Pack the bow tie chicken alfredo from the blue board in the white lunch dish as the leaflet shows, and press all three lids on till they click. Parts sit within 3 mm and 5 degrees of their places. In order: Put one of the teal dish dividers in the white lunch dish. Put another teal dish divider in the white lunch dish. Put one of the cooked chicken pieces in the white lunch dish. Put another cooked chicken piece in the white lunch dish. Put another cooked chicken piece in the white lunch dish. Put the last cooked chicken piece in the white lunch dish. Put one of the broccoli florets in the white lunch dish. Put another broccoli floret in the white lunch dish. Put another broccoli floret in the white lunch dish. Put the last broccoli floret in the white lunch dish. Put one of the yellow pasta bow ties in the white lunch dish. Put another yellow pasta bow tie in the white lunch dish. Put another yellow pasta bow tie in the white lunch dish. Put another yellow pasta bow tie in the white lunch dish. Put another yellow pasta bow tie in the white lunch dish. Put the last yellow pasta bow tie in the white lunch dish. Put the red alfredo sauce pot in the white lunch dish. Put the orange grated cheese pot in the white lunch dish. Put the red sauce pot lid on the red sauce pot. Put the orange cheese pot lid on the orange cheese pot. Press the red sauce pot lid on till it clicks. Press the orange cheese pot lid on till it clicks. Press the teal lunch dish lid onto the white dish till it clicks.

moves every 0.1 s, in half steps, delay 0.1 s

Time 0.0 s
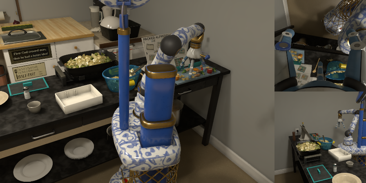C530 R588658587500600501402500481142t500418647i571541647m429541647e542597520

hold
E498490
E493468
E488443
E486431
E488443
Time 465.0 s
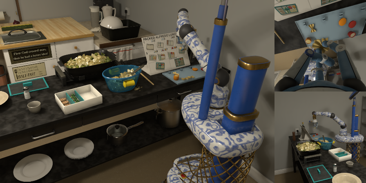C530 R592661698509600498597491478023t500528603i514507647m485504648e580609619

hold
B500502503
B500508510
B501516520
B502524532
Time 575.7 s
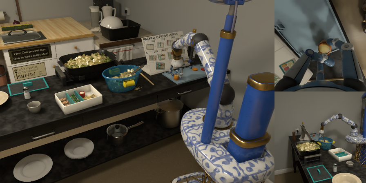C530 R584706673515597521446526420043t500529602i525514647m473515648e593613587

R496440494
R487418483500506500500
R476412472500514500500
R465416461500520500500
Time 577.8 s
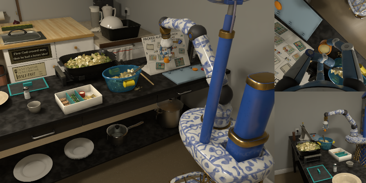C530 R553661651519597517427526437043t500529602i525514647m473516648e575597568

B526537563
B528541570
B529544575
B530546576
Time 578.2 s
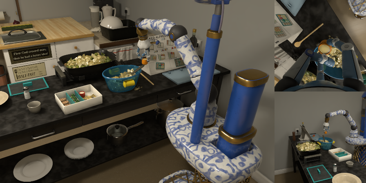C530 R509661640516597520440526424043t500529602i525514647m473516648e544597562

B530545575
B528542570
B525537563
B522531553
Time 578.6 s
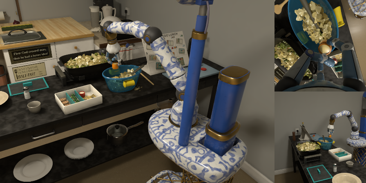C530 R457662615511597524459526413043t500529602i525514647m473516648e514597550

B518524542
B512516528
B506508514
hold
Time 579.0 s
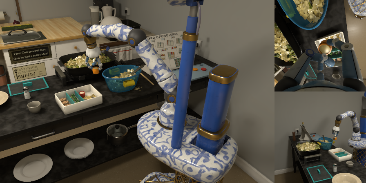C530 R439662603509597525467526409043t500529602i525515647m473516648e502597543

hold
hold
hold
hold
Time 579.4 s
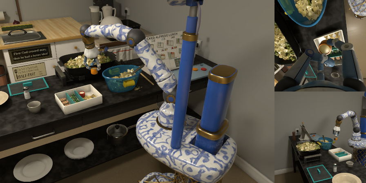C530 R439662603509597524467526409043t500529602i525514647m473516648e502597543

R488526509500498500500
R474556518500496500500
R465576524500492500500
R464582525502490501500
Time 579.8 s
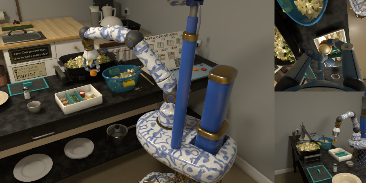C530 R436669605509597524469526409043t500529602i525514647m473516648e497602546

R463582527502490501500
R464580525502492501500
R472562521502494501500
R482542514
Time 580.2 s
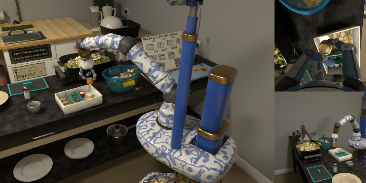C530 R428686611507596525475526407043t500529602i525514647m473516648e490612551

R490522507
R496508502500498503500
hold
hold
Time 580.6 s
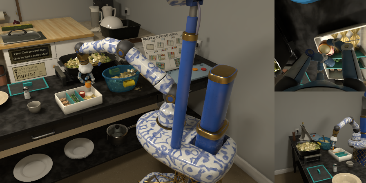C530 R426690612506596526476527407043t500529602i525514647m473516648e489614552

R500498500
hold
hold
hold
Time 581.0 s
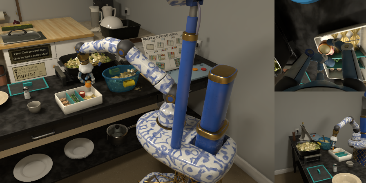C530 R426690612506596526476527407043t500529602i525514647m473516648e490614552

hold
R498498499
R497498498
hold
hold
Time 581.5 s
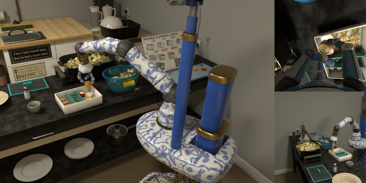C530 R426690612506596526476527407043t500529602i525514647m473516648e489614552

hold
R501534498500506500500
R500564497498512499500
R498570499
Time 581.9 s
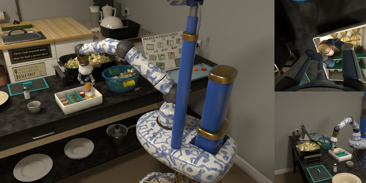C530 R426697611507597525472526408043t500529602i525514647m473516648e488617552

R500554500500504500500
R502538501
R500524500
R500512500
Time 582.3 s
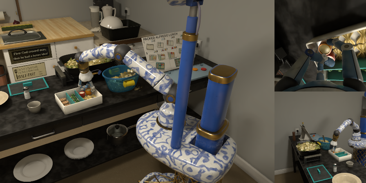C530 R426706611508597525470526408043t500529602i525514647m473516648e486620553

hold
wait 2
Ri504502500m496502500
Ri503502500
hold
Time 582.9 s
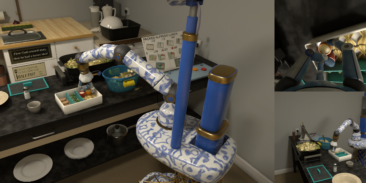C530 R426706611508597525470526408046t500529602i527515647m472517648e486620553

Ri503501500m497502500
Ri502501500m497501499
Rm498501499
Ri500500499
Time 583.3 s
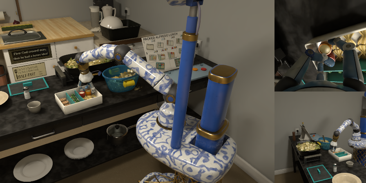C530 R426706611508597525470526408051t500529602i529517647m468519647e486620553

hold
hold
R498470493499500502500
R492442484493500502500
R483442462478500506500
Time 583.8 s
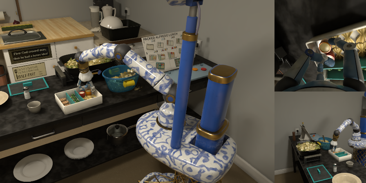C530 R425700610506597523470524408051t500529602i529517646m467519647e487618553

R477462448463500510500
R475478449466500509500
R481488461475500507500
R489498477
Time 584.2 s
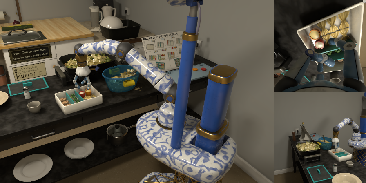C530 R420694599501600501470501405051t500529602i529517646m467519647e488619556

R498500493494500501500
hold
hold
hold
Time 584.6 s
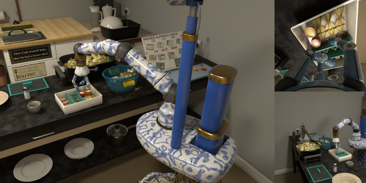C530 R420695598500600500470500405051t500529602i529517646m467519647e488619557

R516476502500522500500
R532452504500544500500
R540440503500560500500
R539444501500566500500e522456477
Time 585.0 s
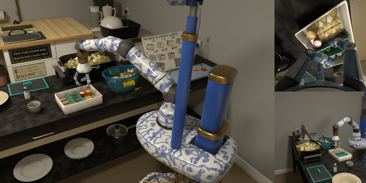C530 R425687599500600500445500416051t500529602i529517646m467519647e492612555

R538446503501570498500
R536446502501570498500
R535446503501570498500
R535446503500570500500
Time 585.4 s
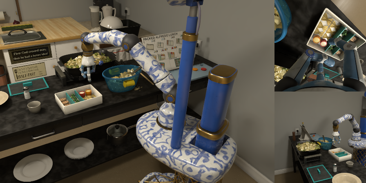C530 R433675599500600500411500454051t500529602i529517646m467519647e497604550

R538444503498568499500
R539444504498564499500
R533452502501552498500
R524464501501534498500
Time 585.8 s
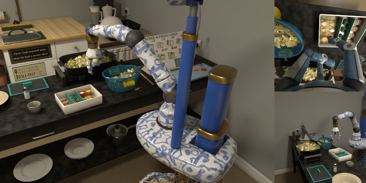C530 R440664600500600500400500498051t500529602i529517646m467519647e502598547

R513480502498516499500
R506492502498506499500
hold
hold
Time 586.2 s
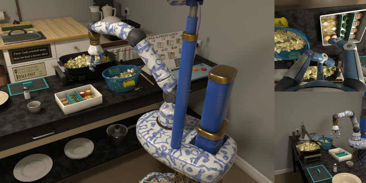C530 R442661600500600500400500506051t500529602i529517646m467519647e503598547

hold
hold
Ri503502500
hold
Ri503502500
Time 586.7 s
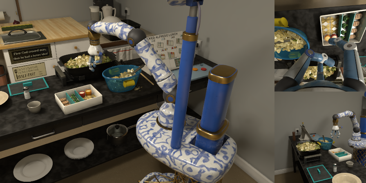C530 R442661600500600500400500506053t500529602i532518646m467519647e503598547

hold
hold
R500500500
hold
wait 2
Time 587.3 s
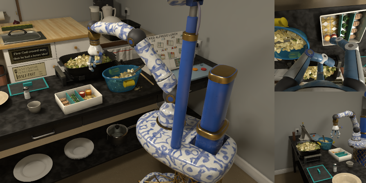C530 R442661600500600500400500506053t500529602i533519647m467519647e503598547

B500499498
B500493491
B499485480
B499477468
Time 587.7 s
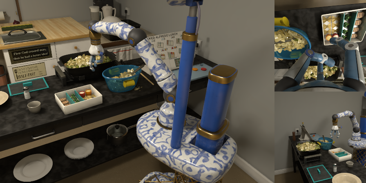C530 R446662606500600500400500509053t500529602i533519647m467519647e506598551

B498470457
B497463448
B496456440
B496451434
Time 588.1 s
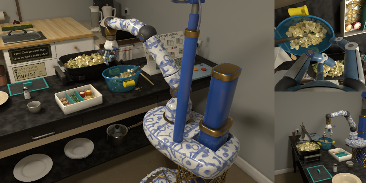C530 R473661633500600500403500523053t500529602i533519647m467519647e523598570

B495448428
B494445423
B493441419
B494441419
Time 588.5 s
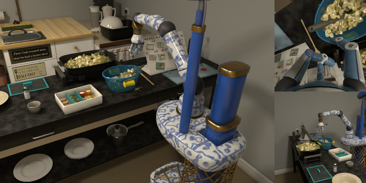C530 R519662666500600500410500544053t500529602i533519647m467519647e555598593

B494441419
B494443421
B494445424
B495449429
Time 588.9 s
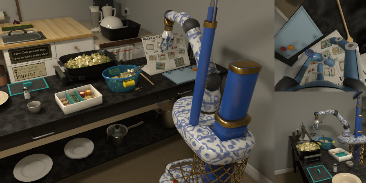C530 R574662688500600500423500564053t500529602i533519647m467519647e592598609

B496454435
B497459444
B497465453
B498473463
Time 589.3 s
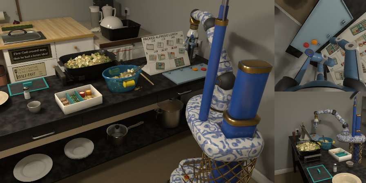C530 R617662696500600500435500576053t500529602i533519647m467519647e621598615

B499481473
B500489484
hold
hold
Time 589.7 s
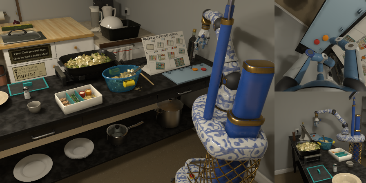C530 R631661697500600500439500579053t500529602i533519647m467519647e630598616

hold
hold
R506514507500524500500
R507530515498550498500
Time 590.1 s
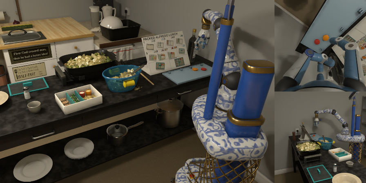C530 R631662698500600500444500583053t500529602i533519647m467519647e630598617

R511538520495564497500
R512538518497570497500
R512534516498574498500
R512532516498574500500
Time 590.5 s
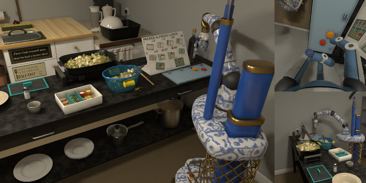C530 R633670701500600496492504600053t500529602i533519647m467519647e628604622

R510530516498574500500
R509530514498576500500
R509528514496574501500
R509528514496574501500
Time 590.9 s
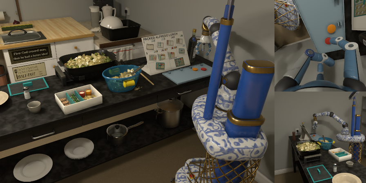C530 R635677705497600495544506589053t500529602i533519647m467519647e628610627

R511528514498574500500
R509528512498574500500
R509526512498574502500
R509528514498574502500
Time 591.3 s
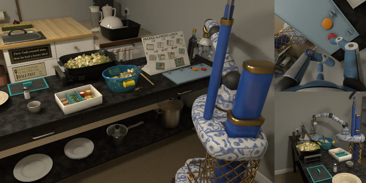C530 R637683708493600495584509553053t500529602i533519647m467519647e629614631

R509526514500574502500
R509528512501574504500e491510506
R509528512501574504500
R509530514501576504500
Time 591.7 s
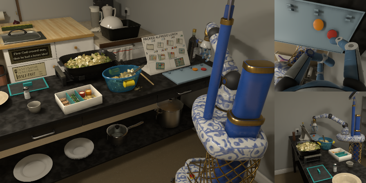C530 R638689711489599499599511501053t500529602i533519647m467519647e628617632

R511532514500576502500
R511534514502574502500
R510534516502572502500
R510536516502570502500
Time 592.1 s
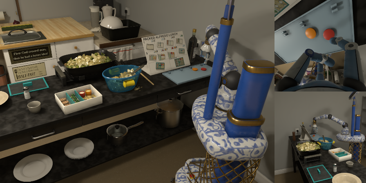C530 R641696714488599507585514449053t500529602i533519647m467519647e626619633

R509532514502556502500
R507522511502540502500
R505512505502520500500
R502506502502506500500
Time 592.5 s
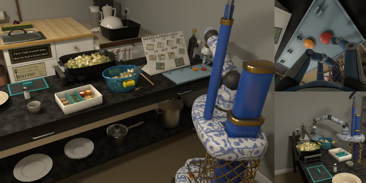C530 R642701717490599511565515426053t500529602i533519647m467519647e624621634

hold
hold
hold
hold
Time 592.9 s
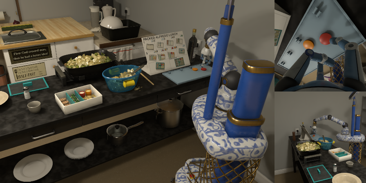C530 R642702717490599512565516426053t500529602i533519647m467519647e624621634

hold
R502498500
hold
hold
hold
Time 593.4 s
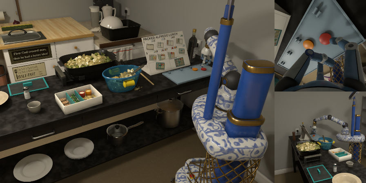C530 R643701717490599512565516426054t500529602i533519647m467519647e624621634

R505524511
R509546523
R509546521
R504530509
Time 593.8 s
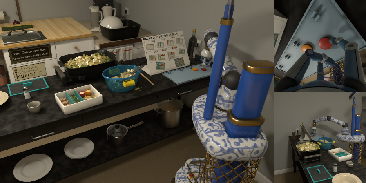C530 R644708720490599511565515426053t500529602i533519647m467519647e626627637

R500518500
R502514500
R502508500
R500506500
